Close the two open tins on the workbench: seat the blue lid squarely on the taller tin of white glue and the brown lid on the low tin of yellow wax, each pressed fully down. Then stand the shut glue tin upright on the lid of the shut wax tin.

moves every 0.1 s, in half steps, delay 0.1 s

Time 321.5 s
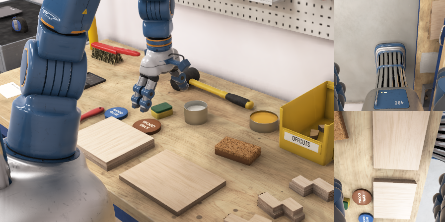C527 R491629528500600500427500432114t500428616i515570617m485570617e475515481 L326602539500600500573500568115t500572616i515429617m485429617e347529467

hold
R494506511t500505500i500494500m500494500
R484514529t500511500i500488500m500488500
R476524550t500511500i500489500m500489500
R467532563500500502500t500510499i500490499m500490499
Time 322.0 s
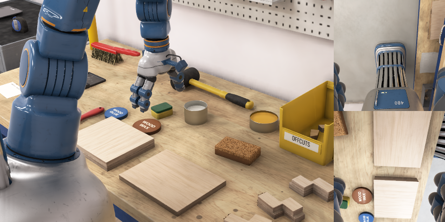C527 R488631533500600500427500432104t500435617i515562618m485562618e474515486 L326602539500600500573500568115t500572616i515429617m485429617e347529467

R467532567t500505500i500500499m500500499
R471528566500500498500t500507501i500495501m500495501e416512616
R472526562t500502500i500497500m500497500e444522587
R469532563t500503500e469530573
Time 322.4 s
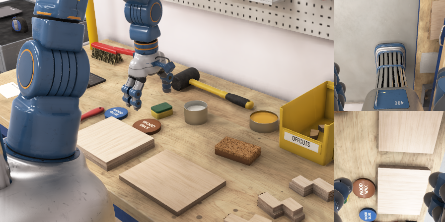C527 R481638547501600499427500432090t500443617i515557618m485557618e460517512 L326603539500600500573500568115t500572616i515429617m485429617e347529467

R463538576t500511500i500491500m500491500e478536569
R457544583t500501499i500499499m500499499e485542566
R455544587t500506500i500495500m500495500e490546563
R456542587t500496499i500502499m500502499e495548558
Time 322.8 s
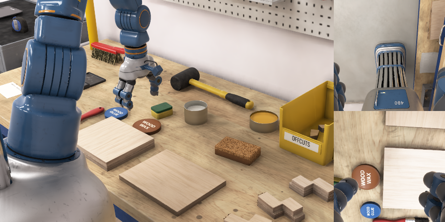C527 R473647565500600499427500432079t500449616i515551618m485551618e454525528 L326602539500600500573500568115t500572616i515429617m485429617e347529467

R457540585502500502500i500502500m500502500
R457540585
R457542585
R457542585500500500500
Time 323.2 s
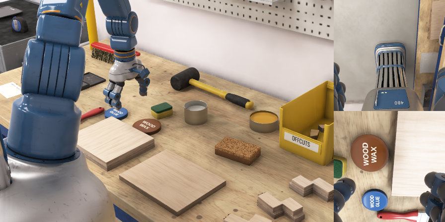C527 R463657584499600499427499432083t500446616i515552617m485552617e451537541 L327602539500600500573500568115t500572616i515429617m485429617e347529467

R456542587
R462538580
R467532567
R476524552
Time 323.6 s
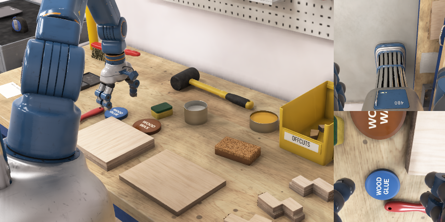C527 R454666602499600498427498432084t500446616i515553618m485553618e444552552 L326602539500600500573500568115t500572616i515429617m485429617e347529467

R483518535 L500498498
R490510520
hold
R500500500
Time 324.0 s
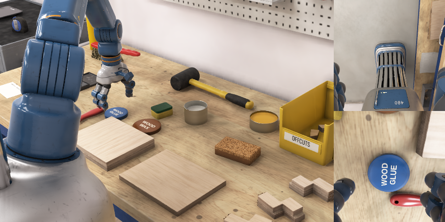C527 R450670609499600499427499432084t500446616i515553618m485553618e442560556 L326602539500600500573500568115t500572616i515429617m485429617e347529467

hold
hold
R498520502
R495542503
R497550504
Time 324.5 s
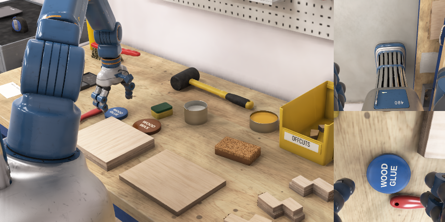C527 R449673610499600499427499432084t500446616i515553618m485553618e441561557 L326602539500600500573500568115t500572616i515429617m485429617e347529467

R500544502
R500530500e495524507
R500518498
hold
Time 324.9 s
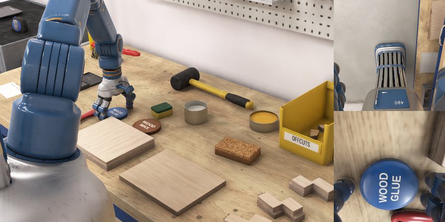C527 R449681610499600499427499432084t500446616i515553618m485553617e441569559 L326602539500600500573500568115t500572616i515429617m485429617e347529467

hold
hold
Rt500503500i500497500m500497500
Rt500509500i500492500m500492500
Rt500513500i500488500m500488500
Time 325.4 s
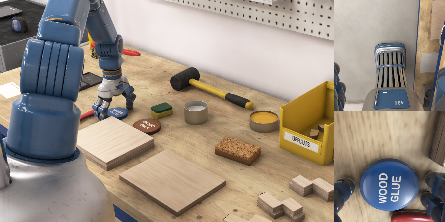C527 R449681610499600499427499432084t500446616i515553617m485553617e441569560 L326602539500600500573500568115t500572616i515429617m485429617e347529467

Rt500513500i500488500m500488500
Rt500512500i500488500m500488500
R498506498t500501500i499500500m500499500
Rt500503500i500499500m500498500
Rt500506500i500497500m500496500
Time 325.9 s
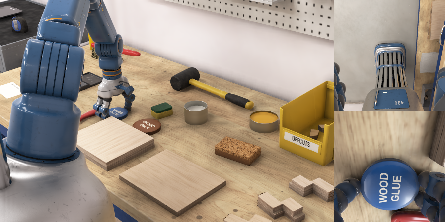C527 R449681610499600500427499432069t500453616i515545617m485545618e441569560 L326602539500600500573500568115t500572616i515429617m485429617e347529467

hold
R500502498
R498496498
R498484498
R500470500
R502454498500502500500t500506499i499496499m501494499
R509440498500504500500
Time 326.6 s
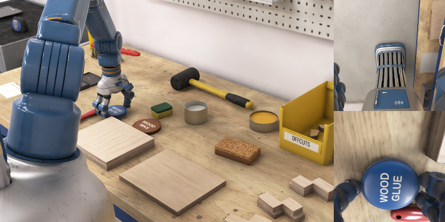C527 R449678610499600499427499432068t500454616i516545618m484546618e441566559 L326602539500600500573500568115t500572616i515429617m485429617e347529467

R530432494500512500500
R556434486500520502500
R581456481500522502500
R598482478498522500500e540490492
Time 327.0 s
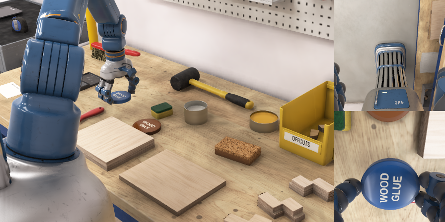C527 R456664609499600500421499439068t500454616i515545617m484545617e444556554 L326602539500600500573500568115t500572616i515429617m485429617e347529467

R602496479498522500500
R602498479500520500500
R602496477500522500500
R602496477500522500500
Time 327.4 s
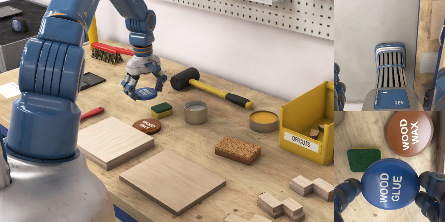C527 R478662604499600499412498453068t500454616i515545617m484545617e455555553 L326602539500600500573500568115t500572616i515429617m485429617e347529467

R602496477500522500500
R600498479500522500500
R587498482500522498500
R570498485500522498500
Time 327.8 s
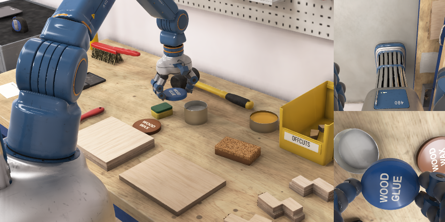C527 R500661599498600499405498469068t500454616i515545617m484545617e466558551 L326602539500600500573500568115t500572616i515429617m485429617e347529467

R549498487500520500500
R532498492500520500500e508512502
R517500495
R504500499
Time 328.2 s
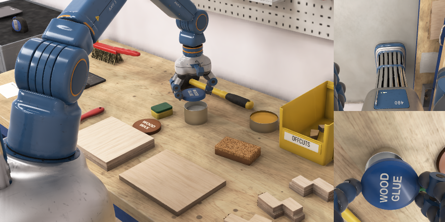C527 R512661597499600499401499485068t500454616i515545617m484545617e471561550 L326602539500600500573500568115t500572616i515429617m485429617e347529467

hold
hold
R499512496505502495500
R498526491512502490500
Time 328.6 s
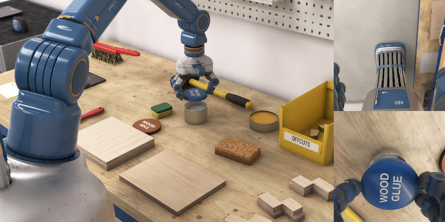C527 R513661596499600500401499486068t500454616i515545617m484545617e471561550 L326602539500600500573500568115t500572616i515429617m485429617e347529467

R498528491514500491500
R499524496511500494500i498496500m502495500
R501520496
R500514500502500498500
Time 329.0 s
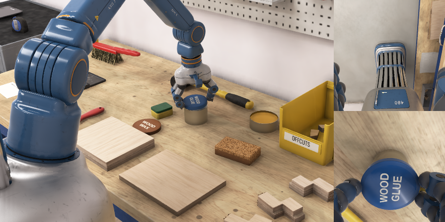C527 R512667595505599509401506487068t500454616i515545617m485545617e471559550 L326602539500600500573500568115t500572616i515429617m485429617e347529467

R501506504
R505502507498500502500
R505504507493500505500
R503506505489500506500
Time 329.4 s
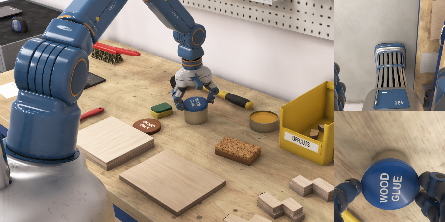C527 R513669596505600508401506487068t500454616i515545617m485546618e472561550 L326602539500600500573500568115t500572616i515429617m485429617e347529467

R502508502489500506500
R502508500491500504500
R502506498495500503500
hold
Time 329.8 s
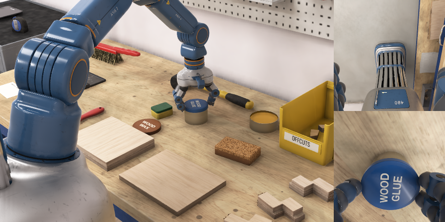C527 R513670597501600500401501486068t500454616i515545617m485546618e472567552 L326602539500600500573500568115t500572616i515429617m485429617e347529467

hold
hold
R500504500t500511499i500491500m501490499
R500508500t500518496i500485498m501484497
R500512500t500521495i500483497m501481497
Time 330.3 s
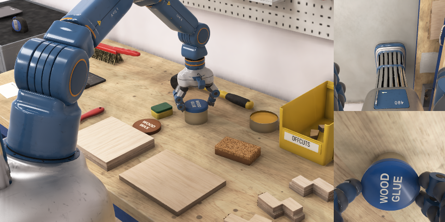C527 R513670597500600500401500486068t500455616i515544617m485545617e473568552 L326602539500600500573500568115t500572616i515429617m485429617e347529467

R500516500t500522495i499482497m502481497
R500520500
R500524500t500521495i498482497
R500526500i499482497m501481497
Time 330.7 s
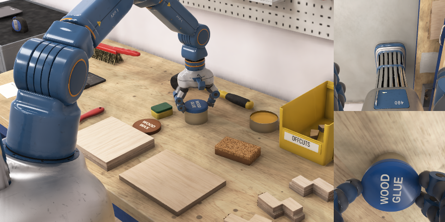C527 R513671597500600500401500487066t500456615i516544617m484545617e473568552 L326602539500600500573500568115t500572616i515429617m485429617e347529467

R502502502
hold
hold
hold
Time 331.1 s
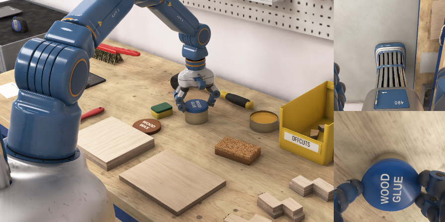C527 R514671597500600500401500486066t500456615i517544617m484545617e473568552 L326602539500600500573500568115t500572616i515429617m485429617e347529467

hold
R500504500
R498504498t500514498i498488499m501488499
Rt500503500i500497500m500497500
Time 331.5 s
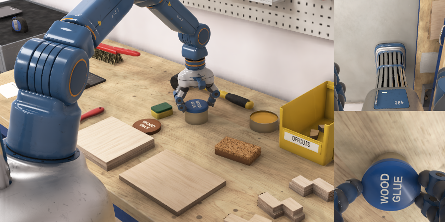C527 R514671597500600500401500486066t500456615i517544617m484545617e473568552 L326602539500600500573500568115t500572616i515429617m485429617e347529467

R498502500t500499500i500501500m500501500
R498498500t500499500i500501500m500501500
R498492500500502500500t500499500i500502500m500502500
R498478500500512500500t500498500i500502500m500502500
R491464496500522500500t500493500i500507500m501507500
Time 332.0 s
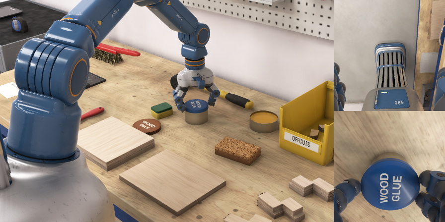C527 R513670597500600500401500487070t500453616i517545617m483546617e473567552 L326602539500600500573500568115t500572616i515429617m485429617e347529467

R469458490500528500500t500488500i499512500m501512500
R446464485500532502500t500488500i499512500m501511500
R421482478500534502500
R403498473500532500500t500496500i499504500
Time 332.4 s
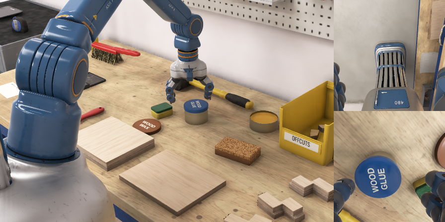C527 R507662595500600500400500507089t500444616i516555618m484556618e467558551 L326602539500600500573500568115t500572616i515429617m485429617e347529467

R399506472500532500500i499502500
R403512473500534502500e443474499
R421522476500534502500
R440530482500532500500
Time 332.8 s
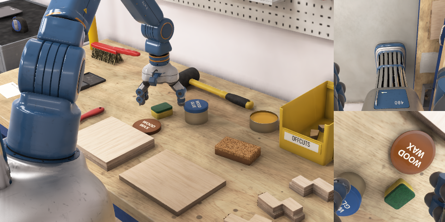C527 R485663589499600501406499533096t500440616i515559618m485559617e455549550 L326602539500600500573500568115t500572616i515429617m485429617e347529467

R461528490500532500500
R477522493500528502500
R491512496500516502500
hold
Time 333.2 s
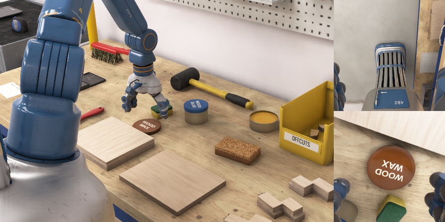C527 R475669586499600501416499555096t500440616i515559618m485559617e449551551 L326602539500600500573500568115t500572616i515429617m485429617e347529467

hold
R498522500
R498544500
R498550500
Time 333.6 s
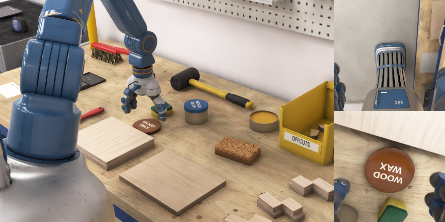C527 R475672586499600501417498556096t500440616i515559618m485559617e450552552 L326602539500600500573500568115t500572616i515429617m485429617e347529467

R498542500
R502530498
R500518498
R500508498
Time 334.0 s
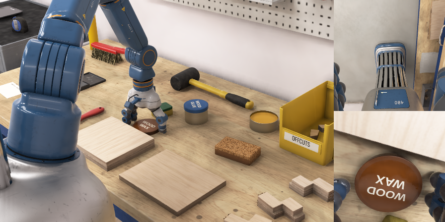C527 R474681586499600501417499556096t500440616i515559618m485559617e451560555 L326602539500600500573500568115t500572616i515429617m485429617e347529467

hold
hold
Rt500506500i500495500m500494500
Rt500512500i500489500m500489500
Rt500513500i500488500m500488500
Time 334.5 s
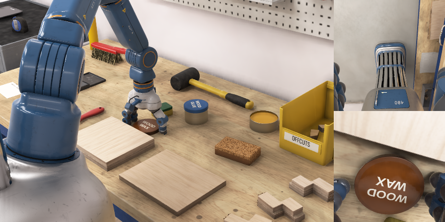C527 R475681586499600501417498556096t500440616i515559617m485558617e452560555 L326602539500600500573500568115t500572616i515429617m485429617e347529467

Rt500513500i500488500m500487500
Rt500513500i500488500m500488500
Rt500502500i500499500m500498500
Rt500505501i500499500m500497500
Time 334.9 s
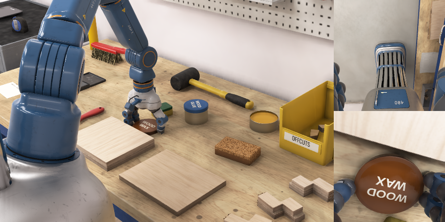C527 R475681586499600501417499556081t500447615i515550617m484551617e452560555 L326602539500600500573500568115t500572616i515429617m485429617e347529467

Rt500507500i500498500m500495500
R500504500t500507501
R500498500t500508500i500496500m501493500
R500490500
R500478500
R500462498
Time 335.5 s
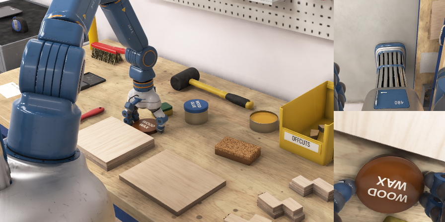C527 R475681586499600501417499556080t500448615i516550617m484551617e451559555 L326602539500600500573500568115t500572616i515429617m485429617e347529467

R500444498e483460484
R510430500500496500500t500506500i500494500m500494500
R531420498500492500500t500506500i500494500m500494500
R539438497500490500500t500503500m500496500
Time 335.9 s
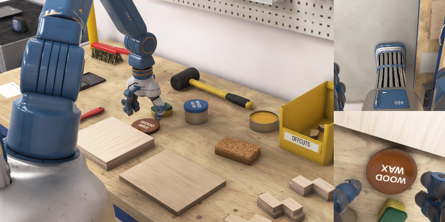C527 R475669586499600501417498555068t500455615i516547617m485545617e449550551 L326602539500600500573500568115t500572616i515429617m485429617e347529467

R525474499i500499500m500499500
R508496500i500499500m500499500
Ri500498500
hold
